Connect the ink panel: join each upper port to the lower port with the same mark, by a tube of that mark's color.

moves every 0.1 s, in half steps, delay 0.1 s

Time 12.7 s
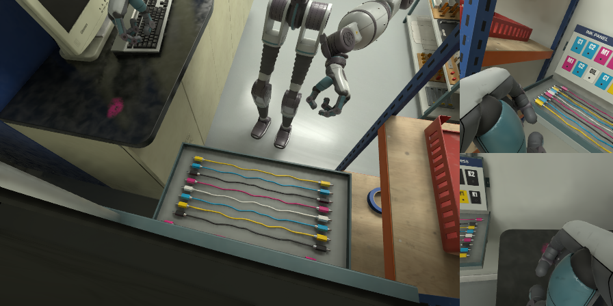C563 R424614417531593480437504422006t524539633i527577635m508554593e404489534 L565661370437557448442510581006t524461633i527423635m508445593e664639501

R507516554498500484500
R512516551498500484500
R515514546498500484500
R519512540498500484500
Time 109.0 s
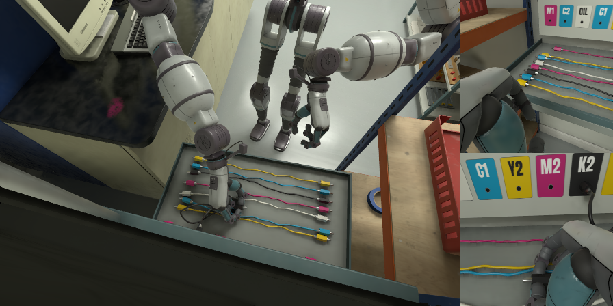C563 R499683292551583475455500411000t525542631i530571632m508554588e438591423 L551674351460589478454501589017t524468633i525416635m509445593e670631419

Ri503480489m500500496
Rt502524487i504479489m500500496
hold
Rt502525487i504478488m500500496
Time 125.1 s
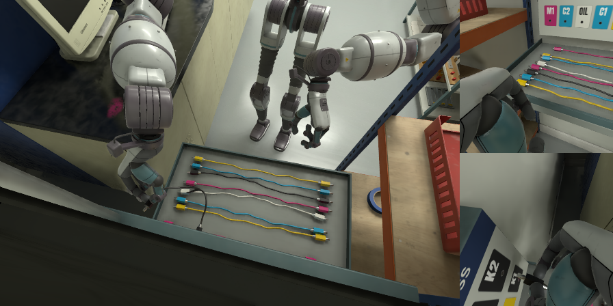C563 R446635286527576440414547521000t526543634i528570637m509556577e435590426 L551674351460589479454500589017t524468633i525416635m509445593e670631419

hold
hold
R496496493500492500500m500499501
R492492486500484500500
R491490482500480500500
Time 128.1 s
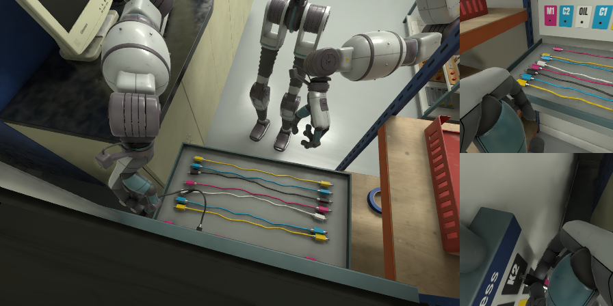C563 R444634280532575443413547513000t526542634i527570636m509556578e437586422 L551674351460589479453500589017t524468633i525416635m509445593e671631419

R500500500500500500500t504525486i506475482
R498502501500498500500t504527484i506474480
Rt504526485
hold
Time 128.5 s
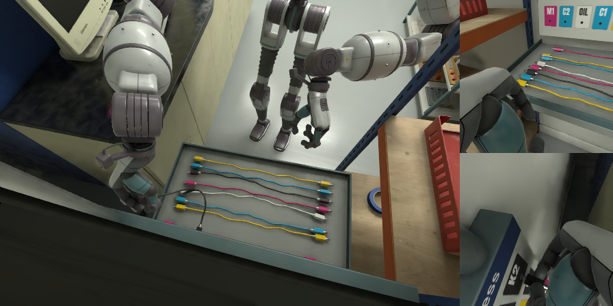C563 R444633280531575442413547515000t525543634i527570637m509556578e438586421 L551674351460589478454501589017t524468633i525416635m509445593e670631419

L500502500
hold
hold
R496502499
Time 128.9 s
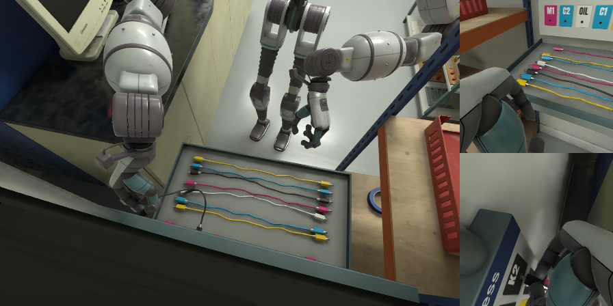C563 R444633280530575441413547516000t526543634i527570637m509556578e438586421 L551674351460589479454500589017t524468633i525416635m509445593e670631419

R495500497502498499500
R493500496502496499500
R493500496500496500500
R498502499500500500500
R498502499500500500500
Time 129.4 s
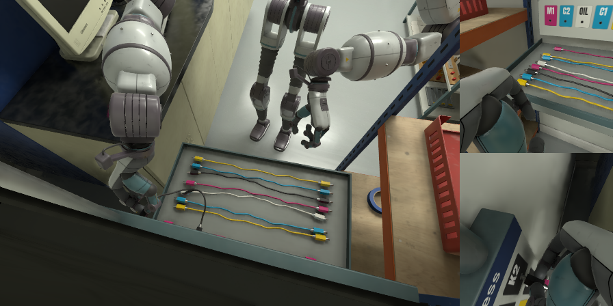C563 R444633280532575443413547514000t526543634i527570637m509556578e438586421 L551674351460589478454501589017t524468633i525416635m509445593e671631419

hold
L500502500
R498502499
hold
Rt503527483i506474481
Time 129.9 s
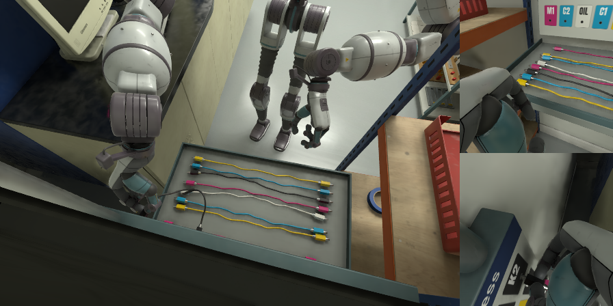C563 R444633280531575442413547514000t526543634i527570637m509556578e438586421 L551674351460589479454501589017t524468633i525416635m509445593e671631419

R497502497
hold
R496502495
hold
R498500492
hold
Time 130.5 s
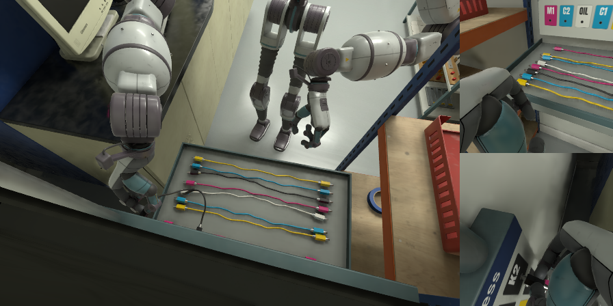C563 R444633280531575442413547514000t525543634i527570637m509556578e438586421 L551674352460589478454501589017t524468633i525416635m509445593e671631419

hold
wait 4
R497500490
hold
R495498491
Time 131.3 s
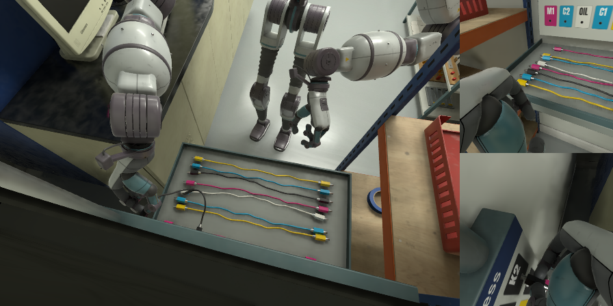C563 R444633279531576442413547514000t525543634i527570637m509556578e438586421 L551674351460589478454501589017t524468633i525416635m509445593e671631419

hold
R495496491
hold
R495496489
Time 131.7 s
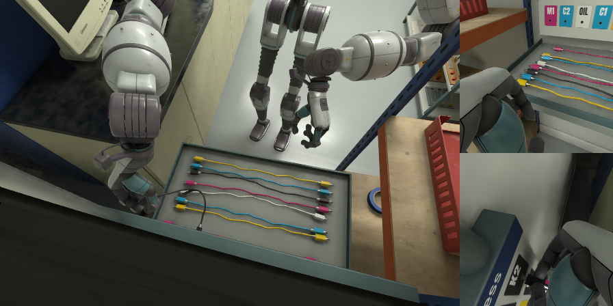C563 R444633279531576443413547514000t524543634i527571637m509556578e438586421 L551674351460589478454501589017t524468633i525416635m509445593e671631419

hold
hold
hold
hold
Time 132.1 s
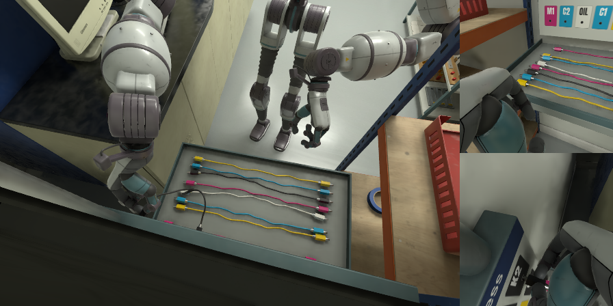C563 R444633279531576443413547514000t523543634i527571637m509556578e438585421 L551674351460589478454501589017t524468633i525416635m509445593e671631419

hold
R497498490
R496500487
R498500484
R497500482
hold
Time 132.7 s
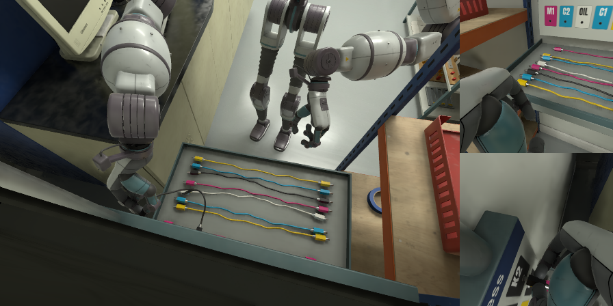C563 R444633279531576443413547514000t522543633i527571637m509556578e439585420 L551674352460589478454501589017t524468633i525416635m509445593e671631419

R495500483
R495500481
R497500480500498500500
R497502480
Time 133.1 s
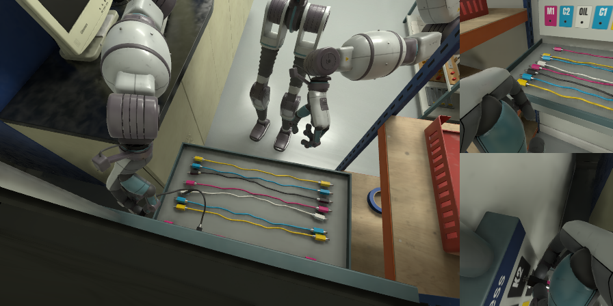C563 R443632278531576443413547514000t521543633i527571637m509556578e439585420 L551674352460589478454501589017t524468633i525416635m509445593e670631419

R497502480
hold
R497502480
hold
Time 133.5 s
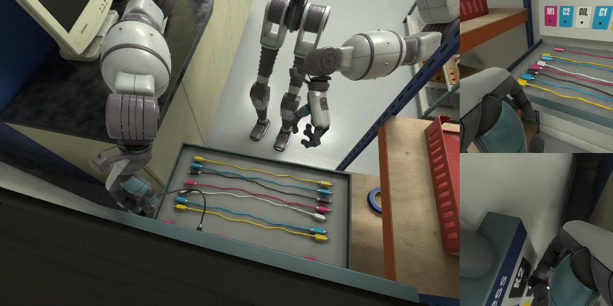C563 R443632278531576443413547514000t520543633i527571637m509556578e440585419 L551674352460589478454501589017t524468633i525416635m509445593e670631419

Rt508526485
hold
hold
hold
hold
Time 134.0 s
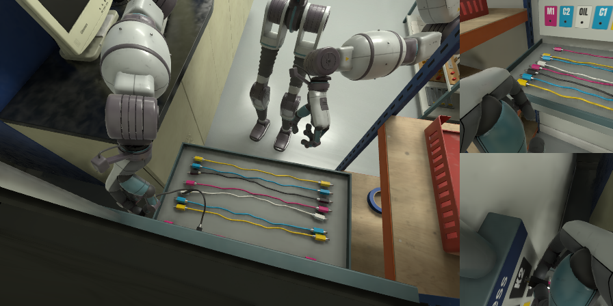C563 R443632278531576443413547514000t519543633i527571637m509556578e440585419 L551674352460589478454501589017t524468633i525416635m509445593e671631419

hold
R498502478
hold
R497502476
hold
R497502476
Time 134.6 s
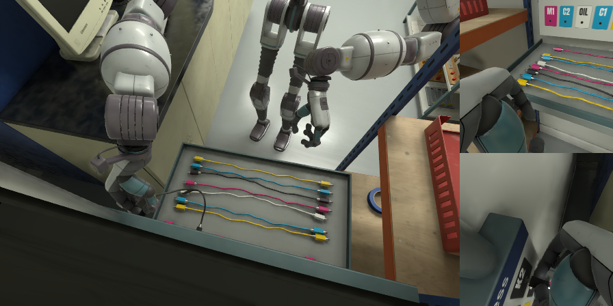C563 R443632278531576443413547514000t518543632i527571637m509556578e440584419 L551674352460589478454501589017t524468633i525416635m509445593e671631419

R497504474
hold
hold
R497504474
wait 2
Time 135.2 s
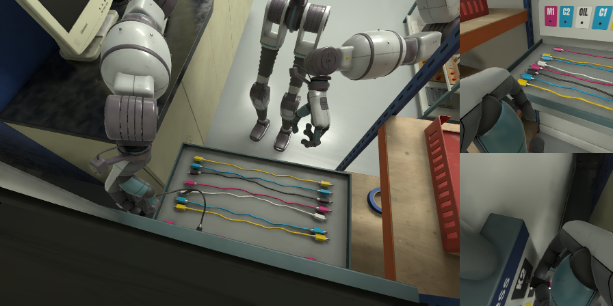C563 R443632277531576443413547514000t517543632i527571637m509556578e441584418 L551674352460589478454501589017t524468633i525416635m509445593e671631419

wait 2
R499502473
hold
R501500473
R503500474
R503500472
R503500472
R505500474
R505500474
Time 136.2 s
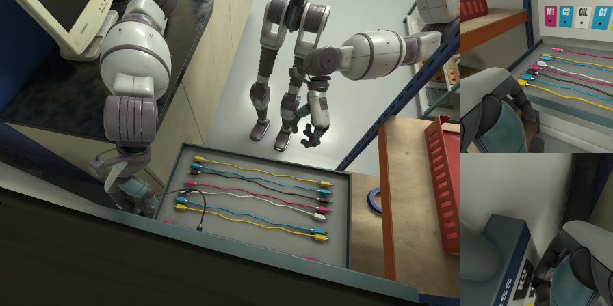C563 R443632277531576443413547515000t517544632i527571637m509556578e441584418 L551674352460589478454501589017t524468633i525416635m509445593e670631419

hold
hold
hold
R505498472
R507496471
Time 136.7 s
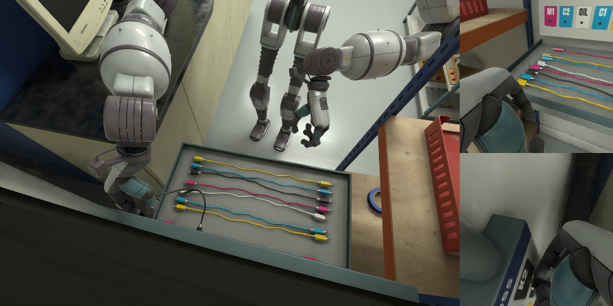C563 R443632277531576443413547515000t517544632i527571637m509556578e441584418 L551674352460589478454501589017t524468633i525416635m509445593e670631419

R507494471
R509494473
R510492475
R510492475
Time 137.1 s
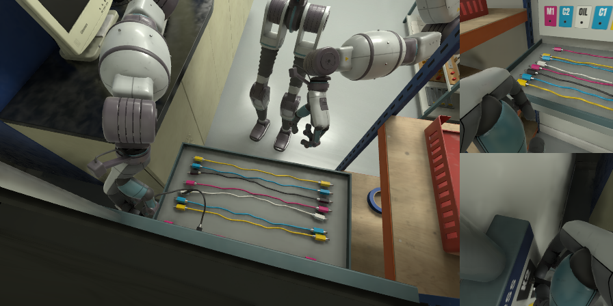C563 R443632276531576443413547515000t518544632i527571637m509556578e442584417 L551674352460589478454501589017t524468633i525416635m509445593e670631419

R510492475
R510492475
R509492473
hold
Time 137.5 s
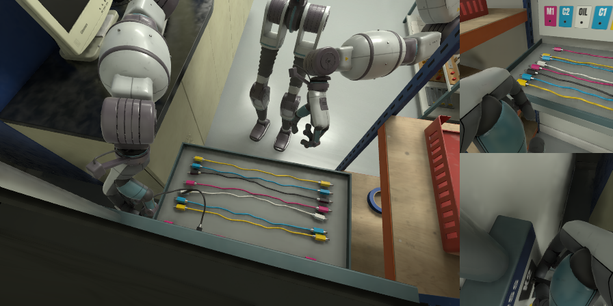C563 R443631276531576443413547515000t518544632i527572637m509556578e442583417 L551674352460589478454501589017t524468633i525416635m509445593e670631419

hold
hold
R509496481
R508498485
R507500488
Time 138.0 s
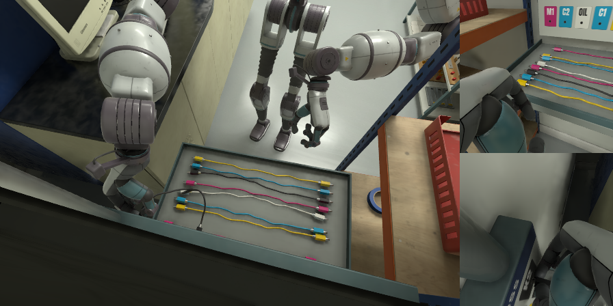C563 R443631275531576443413547515000t519545632i527572637m509556578e442583417 L551674352460589478454501589017t524468633i525416635m509445593e671631419

R505502488
R506504490
R504506491
R504506493
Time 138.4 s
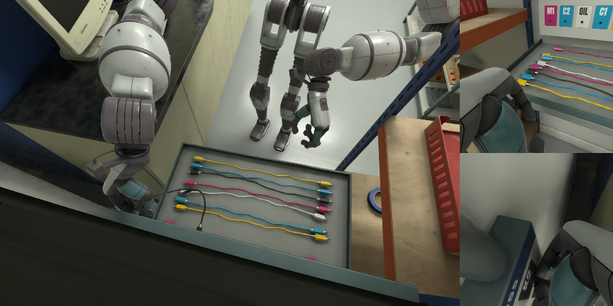C563 R443631276531576443413547514000t519544632i527572637m509556578e442583417 L551674352460589478453501589017t524468633i525416635m509445593e671631419

hold
R504506493
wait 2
R505502495t505518490i504480487
R505500496t501506498i501493497
Rt500499500i499500500
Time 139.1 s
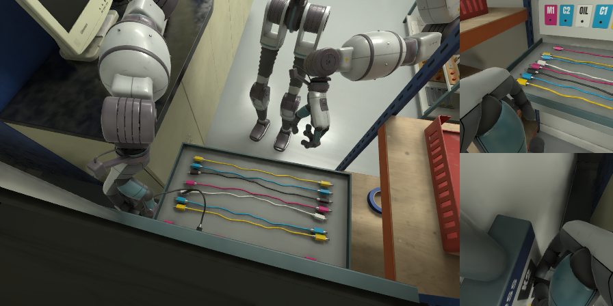C563 R443632276531576443413547514000t520544632i527572637m509556578e442584418 L551674352460589479453500589017t524468633i525416635m509445593e671631419

Ri499501500
R505500496t500499500i500501500
Rt500499500i500501500
Rt500496500i500503500
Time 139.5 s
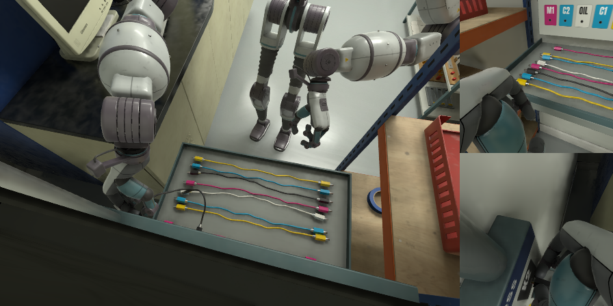C563 R443631276532576443413547514001t520543632i527573637m509556578e441584418 L551674351460589479454500589017t524468633i525416635m509445593e671631419

Rt502492500i499509499m500499505
Rt503488502i498512498m500498509
Rt503494501i499510498m500499511
Rt502499500i500502499
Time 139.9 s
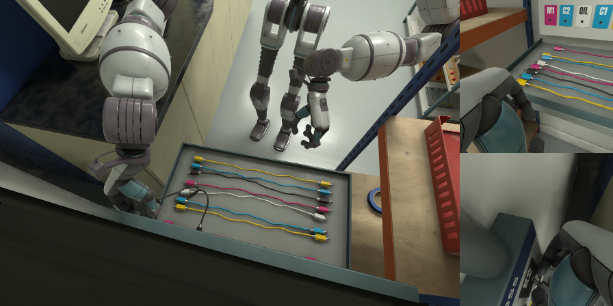C563 R443632275532576443413547514013t521535633i526582636m509554583e441584418 L551674351460589479453500589017t524468633i525416635m509445593e671631419

Ri500498500m500501505
Rt501502500i500497500m500501503
Rt501501500m500500502
Ri500499500
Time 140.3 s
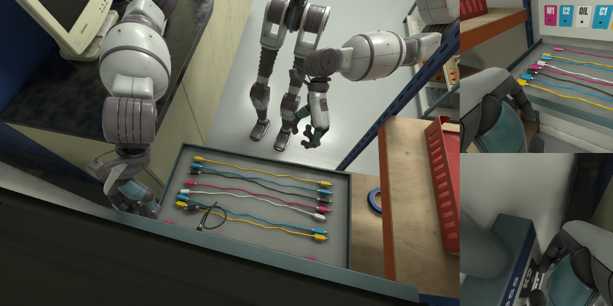C563 R443631275532576443413547513015t523534633i526583635m509554591e441584418 L551674351460589479454501589017t524468633i525416635m509445593e671631419

Rm500500501
R501500502
R503500510
R503498520
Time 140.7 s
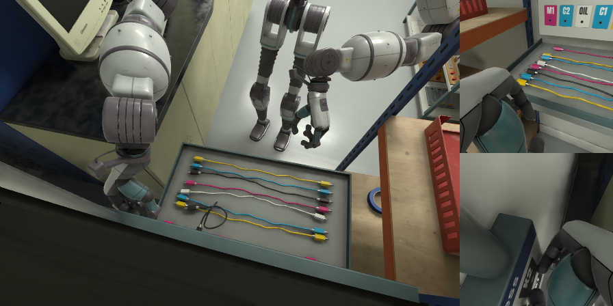C563 R443631276532576443413547513014t524534633i526583635m509554593e441584418 L551674351460589479454500589017t524468633i525416635m509445593e671631419

R511498539
R516498558498498499500
R528504571498494501500e447532562
R537508581496490501500e446532569
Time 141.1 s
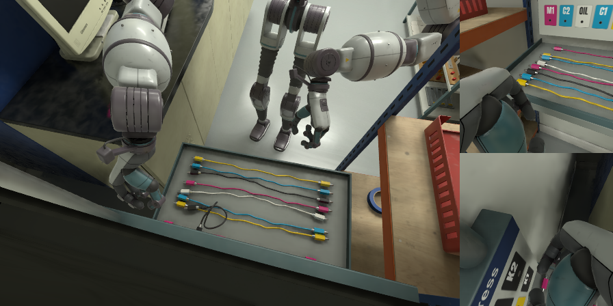C563 R446631283532575442413547513014t524534633i526583635m509554593e435588424 L551674351460589479454500589017t524468633i525416635m509445593e671631419

R549514586494486502500e450536574
R556518588495482504500e453538579
R559522592495480504500e459536576
R558522590493480504500e463532575
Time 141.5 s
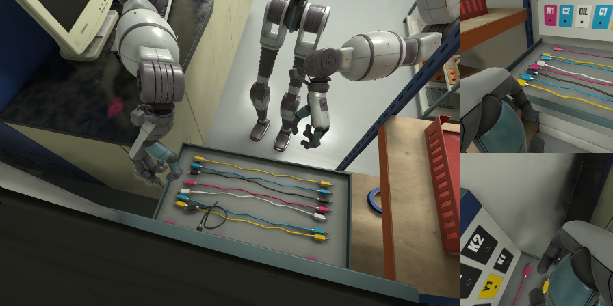C563 R455634301535574442411545504014t524534633i526583635m509554593e425595439 L551674351460589479454500589017t524468633i525416635m509445593e671631419

R555520586492482502500e468526571
R551522579494484502500e474524563
R540516562496486501500e480516547
R528510540498490501500
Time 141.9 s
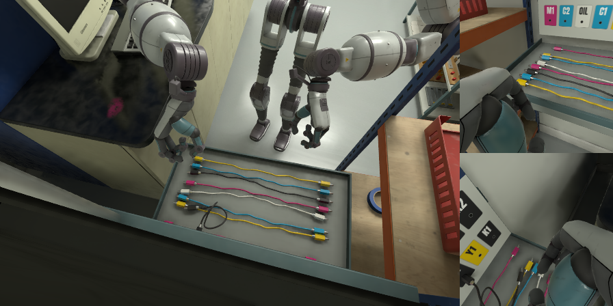C563 R466638319539572443410542490014t524534633i526583635m509554593e418601454 L551674351460589479454500589017t524468633i525416635m509445593e671631419

R514504519
hold
hold
hold
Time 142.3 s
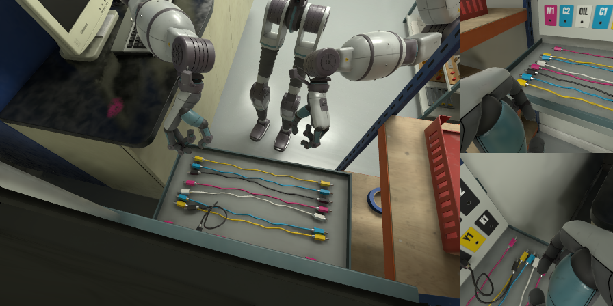C563 R470639324541572444410541486014t524534633i526583635m509554593e416603458 L551674351460589479454500589017t524468633i525416635m509445593e671631419

R497502497499494502500t500501500i500499500
R496506493499488504500i500498500
R492512488498480507500t501508497i502492497m500500497
R491516484498474509500t500502500i500498500m499500500
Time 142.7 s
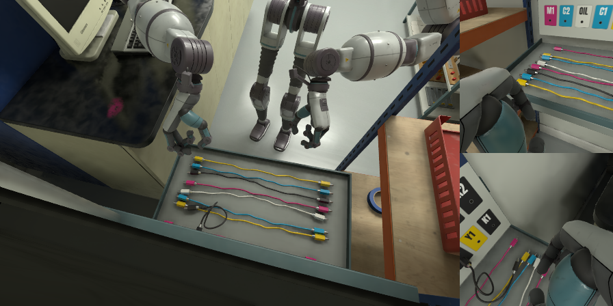C563 R469640324543572445410540482013t524535633i526582635m509554593e416602458 L551674351460589479454500589017t524468633i525416635m509445593e671631419

R488522480497468511500t500505499i500495499m500500499
R490522480497464513500t499497502i499503502m500500502e488482503
R488524478495462514500t500498501e488480501
R488520478495462514500m500500501
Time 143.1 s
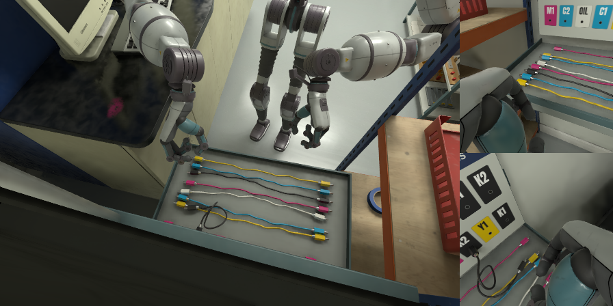C563 R468644320548575454413532462006t524539632i526577634m508554592e414600459 L551674351460589479453501589017t524468633i525416635m509445593e671631419

R488524478497462513500t500499500i500501500
R488522478497462513500
R488520478495462512500
R488522478495462512500
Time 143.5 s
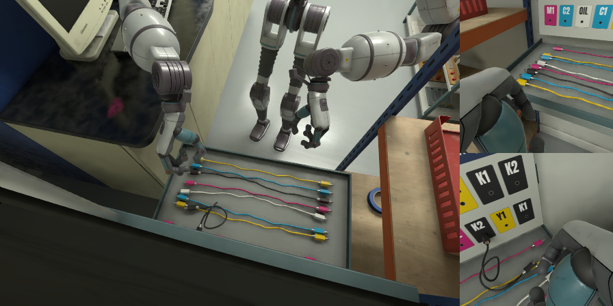C563 R466648316551579466424523439010t524537633i526580635m508554593e413596458 L551674351460589479453501589017t524468633i525416635m509445593e671631419

R488522478495462514500e497476482
R490520478495464514500
R490520478497464513500
R492526477497464513500
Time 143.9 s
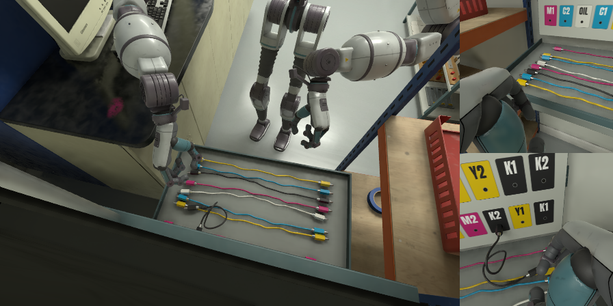C563 R463653311551583477442514420010t524537633i526580635m508554593e412592454 L551674351460589478453501589017t524468633i525416635m509445593e670631419

R493524473495464514500
R494528471497464511500
R497530468497464511500
R498536463495464514500
